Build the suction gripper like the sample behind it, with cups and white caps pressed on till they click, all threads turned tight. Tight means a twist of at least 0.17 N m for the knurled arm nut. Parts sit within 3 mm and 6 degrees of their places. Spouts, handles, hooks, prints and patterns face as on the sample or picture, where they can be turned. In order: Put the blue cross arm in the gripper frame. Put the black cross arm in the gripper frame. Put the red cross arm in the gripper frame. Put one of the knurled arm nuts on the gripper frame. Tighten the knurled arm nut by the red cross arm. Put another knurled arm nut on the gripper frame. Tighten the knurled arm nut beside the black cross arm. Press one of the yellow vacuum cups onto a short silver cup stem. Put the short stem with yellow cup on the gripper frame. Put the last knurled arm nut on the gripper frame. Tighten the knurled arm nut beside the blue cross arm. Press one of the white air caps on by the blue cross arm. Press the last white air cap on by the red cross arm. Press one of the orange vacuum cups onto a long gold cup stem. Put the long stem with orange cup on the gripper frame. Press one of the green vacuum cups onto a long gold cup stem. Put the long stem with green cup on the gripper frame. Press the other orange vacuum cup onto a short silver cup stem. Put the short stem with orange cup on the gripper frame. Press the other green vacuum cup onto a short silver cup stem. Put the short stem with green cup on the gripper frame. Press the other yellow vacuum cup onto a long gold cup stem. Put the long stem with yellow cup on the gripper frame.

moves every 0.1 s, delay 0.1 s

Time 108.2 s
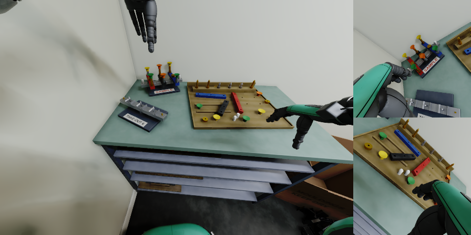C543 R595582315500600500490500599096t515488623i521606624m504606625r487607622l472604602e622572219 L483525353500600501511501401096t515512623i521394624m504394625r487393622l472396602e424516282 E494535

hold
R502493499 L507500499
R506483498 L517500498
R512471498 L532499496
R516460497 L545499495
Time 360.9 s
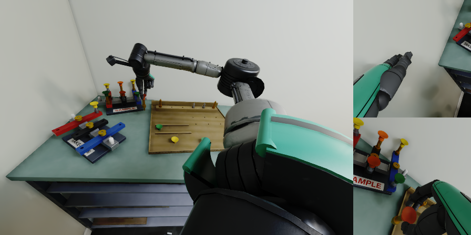C536 R461572383500600502494498600027t515525625i524567625m507568625r490543556l478541551e545525340 L416533248499600499582500443029t555396574i527357597m504346602r482355597l461380588e405520162 E445531

R456494465e461484498
R455493465
R455494465
R456495465
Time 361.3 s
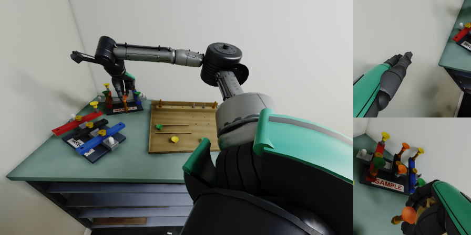C536 R442570368500600501494499600027t515525625i524567625m507568625r490543556l478541551e528519338 L417533248499600499582500443029t555396574i527357597m504346602r482355597l461380588e405520162 E445531

R460497468e460491489
R469499475
R480500484
hold
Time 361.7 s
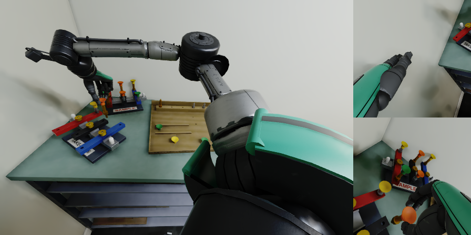C536 R427569356500600501494499600027t515525625i524567625m507568625r490543556l478541551e514517334 L417533248499600499582500443029t555396574i527357597m504346602r482355597l461380588e405520162 E445531

hold
R501499501
hold
hold
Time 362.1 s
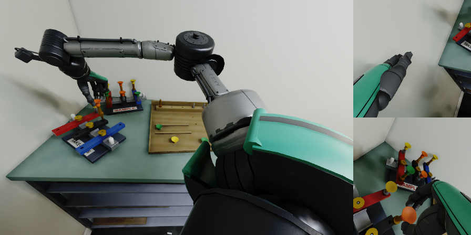C536 R426569355500600501494499600027t515525625i524567625m507568625r490543556l478541551e513517334 L416533248499600499582500443029t555396574i527357597m504346602r482355597l461380588e405520162 E445531

hold
hold
R500501500499500500500
R500503500499500501500
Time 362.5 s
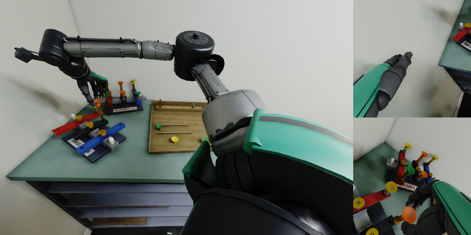C536 R426569355500600500494500600027t515525625i524567625m507568625r490543556l478541551e513517334 L416533248499600499582500443029t555396574i527357597m504346602r482355597l461379588e405520162 E445531

R500504501499500502500
R500505501
R500506500
R500506499m499495499
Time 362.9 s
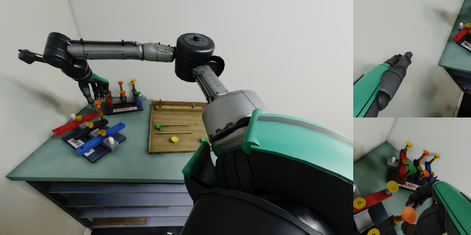C536 R426571355498600499494501600027t515525625i524567625m507568625r490543556l478541551e514518335 L416533248499600499582500443029t555396574i527357597m504346602r482355597l461379588e405520162 E445531

R500505499
R500505500
R500505500
R501506500
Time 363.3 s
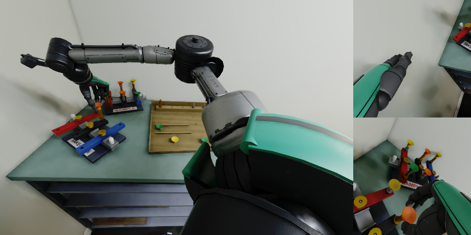C536 R426574355498600499494501600027t515525625i524567625m506568626r490543556l478541551e514519335 L416533248499600499582500443029t555396574i527357597m504346602r482355597l461379588e405520162 E445531

R501506499
R500505500
R500505500 Ll500501501
R500504500 Ll499498497
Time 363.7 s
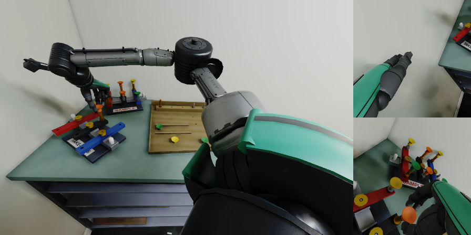C536 R426576355498600499494501600027t515525625i524567625m506568626r490543556l478541551e514520335 L416533248499600499582500443029t555396574i527357597m504346602r482355597l461379588e405520162 E445531

hold
hold
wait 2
Rt501508498i499497499m500496499 Ll500498497
Rt500503500i500499500m500499500
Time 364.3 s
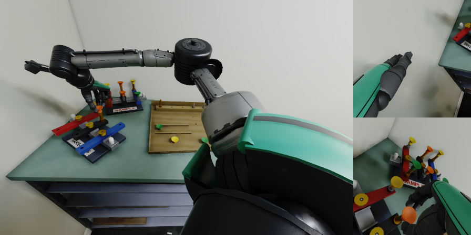C536 R426577355498600499494501600027t515525625i524567625m506568626r490543556l478541551e514521335 L416533248499600499582500443029t555396574i527357597m504346602r482355597l460379588e405520162 E445531

Rt500499500i500501500m500501500
Rt500499500i500501500m500501500
Rt500498500i500502500m500502500
Rt500498500i500503500m500503500
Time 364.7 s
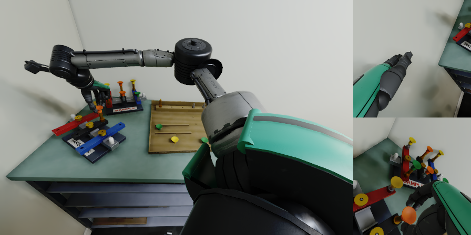C536 R426577355498600499494501600031t515523625i524569625m506569626r490543556l478541551e514521335 L416533248499600499582500443029t555396574i527357597m504346602r482355597l461380588e405520162 E445531

Rt500495500i500506500m500506500r500499501l500499501
R500499500r500499502l500499504
Rt500498500m500502499r500498506l500499503
R500498499i499500500r500499504l501499506
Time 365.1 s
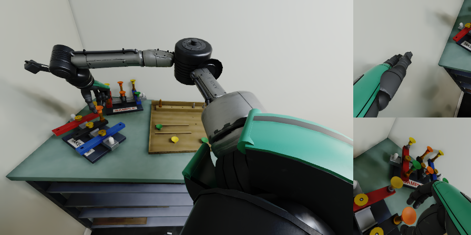C536 R426577355498600499494501600041t515519625i524574625m506575626r490542558l478540554e514521335 L416533248499600499582500443029t555396574i527357597m504346602r482355597l461380588e405520162 E445531

R501490499i500499500r500499507l501499504
R505482501m501500500l501499504e505492499
R522487504500498500500e524492504
R540499507500497499500r500500502e541501510
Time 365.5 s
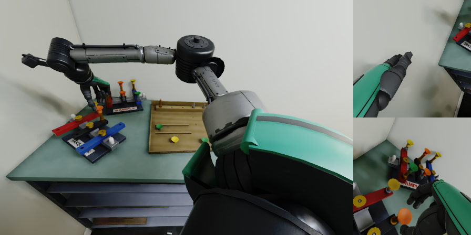C536 R429572356498600500493500600039t515519625i524573625m506574625r490541565l479539559e518518336 L416533248499600500582500443029t555396574i527357597m504346602r482355597l461380588e405520162 E445531

R550510509500496499500e550510512
R550516510500496500500e552516510
R549519509500497500500e551518506
R548521508499497499500e550520502
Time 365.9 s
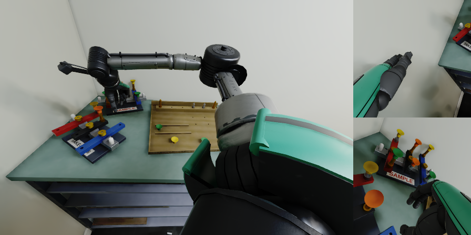C536 R449578360498600500488500599039t515519625i524573625m507574625r490540566l479539559e539524340 L416533248499600499582500443029t555396574i527357597m504346602r482355597l461379588e405520162 E445531

R547522507499496499500e550522498
R546522508500496499500
R546523508500496500500
R546524508500496500500
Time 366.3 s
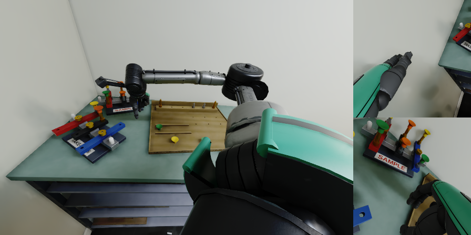C536 R469587363499600500482500598039t515519625i524573625m507574625r490540566l479539559e560535338 L416533248499600500582500443029t555396574i527357597m504346602r482355597l461379588e405520162 E445531

R545525508500497499500
R542525508500497499500
R534522506500497500500
R523517504500498500500
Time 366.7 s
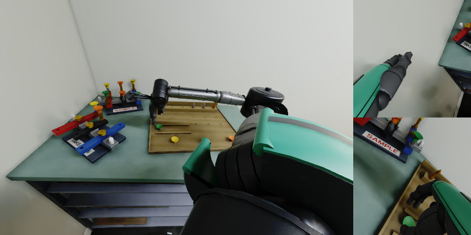C536 R487597367500600500478500597039t515519625i524573625m507574625r490540566l479539559e578547329 L416533248499600499582500443029t555396574i527357597m504346602r482355597l461379588e405520162 E445531

R511508502
R504503500
hold
hold
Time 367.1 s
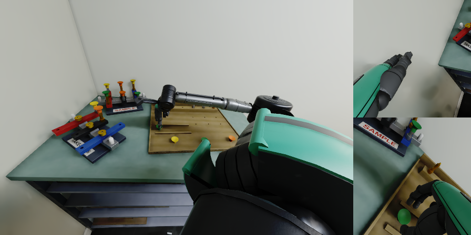C536 R490600367500600500477500597039t515519625i524573625m507574625r490540566l479539559e580549327 L416533248499600499582500443029t555396574i527357597m504346602r482355597l461379588e405520162 E445531

R501506501502500501500
R502512501503500502500 Ll500501500
R502515501
R501513500e502496500 Ll499498497
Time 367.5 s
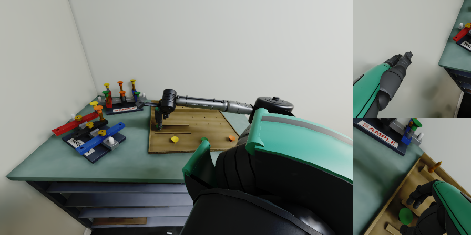C536 R490604368498600502477497597039t515519625i524573625m507574625r490540566l479539559e581550326 L416533248499600499582500443029t555396574i527357597m504346602r482355597l461381590e405520162 E445531

R500508500 Ll499496495
hold
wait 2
Rt500507500i500494500m500494500
Rt500513500i500488500m500489500
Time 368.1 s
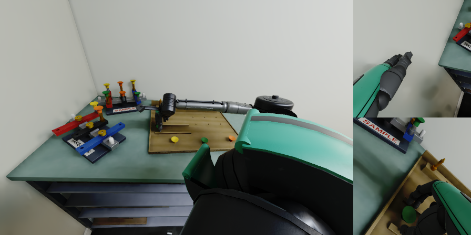C536 R490606368498600502477497597039t515519625i524573625m507574625r490540566l479539559e581549327 L416533248499600499582500443029t555396574i527357597m504346602r482355597l460380589e405520162 E445531

R500500500t500513500i500487500m500488500
Rt500504500i500493500m500493500
Rt501506498i499499499m499499499r500500499
Rt501510497i498499498m499498498r500500497l501500498
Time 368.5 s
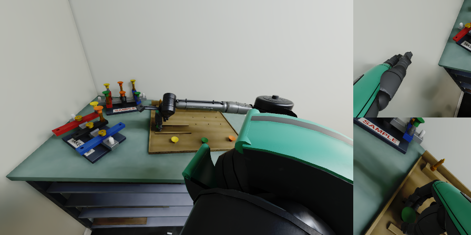C536 R490606368498600503477497597028t515523626i525566627m507567627r490540566l479539559e581549327 L416533248499600499582500443029t555396574i527357597m504346602r482355597l460380588e405520162 E445531

Rt501511497
Rt501509498i499496499m500497498r500500497l501500497
Rr500500497
Rm500496498l500500498
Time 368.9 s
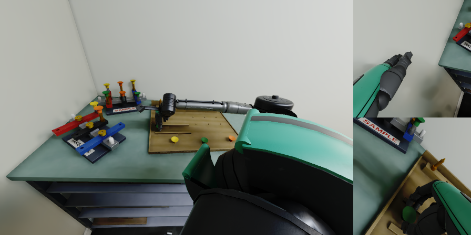C536 R490606368498600502477497597028t515526625i524568626m506569626r490540563l479539557e581549327 L416533248499600499582500443029t555396574i527357597m504346602r482355597l460379588e405520162 E445531

Rr500500497l500500498
R500494501
R500484503r500501497l501501498
R497476513
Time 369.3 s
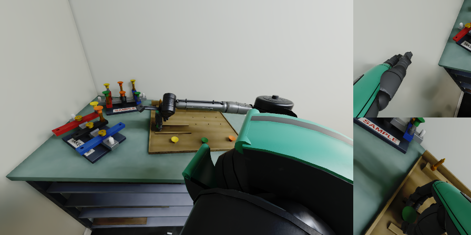C536 R490605368498600502477497597028t515526625i524568626m506569625r490540560l479539554e581549327 L416533248499600499582500443029t555396574i527357597m504346602r482355597l460379588e405520162 E445531

R494474531
R492475545t500508498r500501499l500501499
R491477551499500499500
R492479552
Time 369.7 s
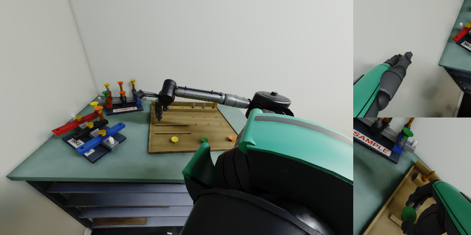C536 R488594382498600502477498597028t515525625i524568626m506569625r490541558l479541553e575545331 L416533248499600499582501443029t555396574i527357597m504346602r482355597l460379588e405520162 E445531

R493480552
R496481552
R498480552500500500500
R501483546
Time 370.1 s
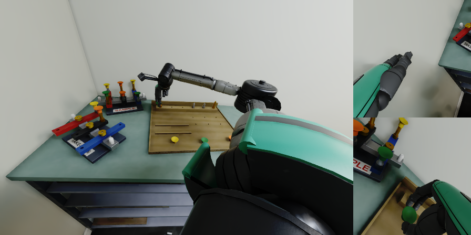C536 R485586403499600500477499597028t515525625i524568626m506569625r490542558l479541552e564539337 L416533248499600499582501443029t555396574i527357597m504346602r482355597l460379588e405520162 E445531

R504488534 Ll500501501
R505493521 Ll500498497
R504497509501500499500
hold
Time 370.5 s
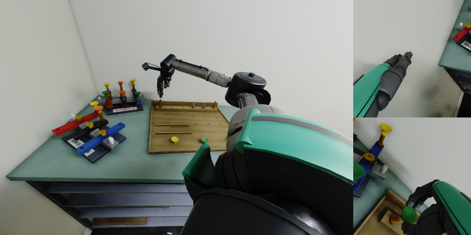C536 R486582416499600500477500597028t515525625i524568626m506569625r490542558l479541552e559537338 L416533248499600499582500443029t555396574i527357597m504346602r482355597l461380589e405520162 E445531

hold
hold
R500502499500500501500
R500504499
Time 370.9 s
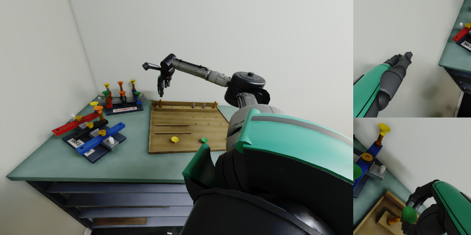C536 R486582416500600500477500597028t515525625i524568626m506569625r490542558l479541552e560537338 L416533248499600499582500443029t555396574i527357597m504346602r482355597l461379588e405520162 E445531

R499505499500500502500
R499505499499501502500
R499505499499501502500
R499505499
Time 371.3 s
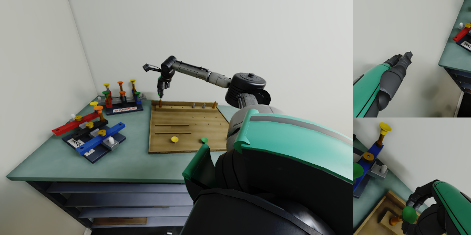C536 R486584415497600499477500597028t515525625i524568626m506569625r490542558l479541552e560538338 L416533248499600499582500443029t555396574i527357597m504346602r482355597l461379588e405520162 E445531

R500506499
R501506500
R501506500e500498501
R500505500e500498501
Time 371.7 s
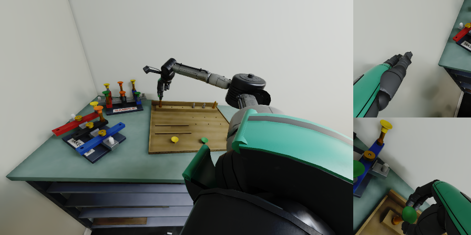C536 R486587415497600499477500597028t515525625i524568626m506569625r490542558l479541552e560538338 L416533248499600499582500443029t555396574i527357597m504346602r482355597l461379588e405520162 E445531

Re500498500
hold
L500500500
hold
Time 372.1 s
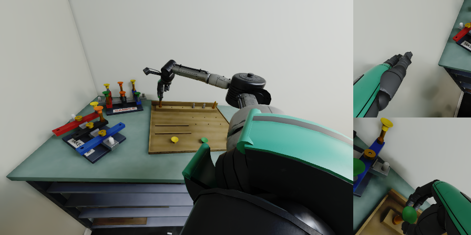C536 R486587415497600500477500597028t515525625i524567626m506568625r490542558l479541552e560537338 L416534248499600500582501443029t555396574i527357597m504346602r482355597l461379588e405520162 E445531

Ll500501501
R500500500 Ll499498497
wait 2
Rt501506499m500498500
R500499500t500502500i500499500m500499500
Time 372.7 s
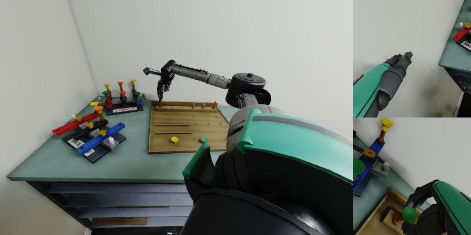C536 R486587415497600499477500597029t515525625i524568626m506569625r490542558l479541552e560537338 L416534248499600499582500443029t555396574i527357597m504346602r482355597l460379588e405520162 E445531

Rt500499500i500501500m500501500
Rt500499500
Rt500498500i500502500m500502500
Rt500498500i500503500m500503500
Rt500495500i500506500m500505500r500500501l500500501
Ri500506500m500505500r500500502l500499504
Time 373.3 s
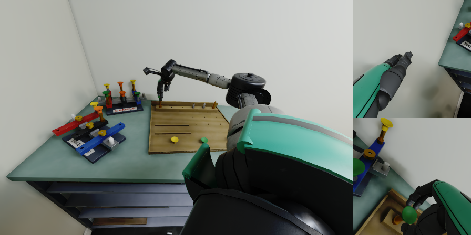C536 R486587415497600499477500597035t514522625i524571626m506572625r490542558l479541552e560537338 L416534248499600499582500443029t555396574i527357597m504346602r482355597l460379588e405520162 E445531

Rm500503500r500497504l500499503 Ll500498497
Rr500497504l500499503
Rr500498503l500500503
R500497500t501500500r500500502l500500502
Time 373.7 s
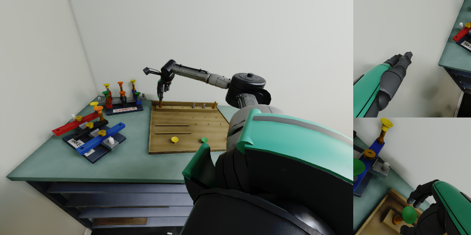C536 R486587415497600499477500597042t514519625i524576626m506575625r490539562l478540556e560537338 L416534248499600499582500443029t555396574i527357597m504346602r482355597l461379588e405520162 E445531

R500493500r500500502l500500502
R501491496r500500502
R502492491501499499500
R504495486502500498500r500501502l501499501
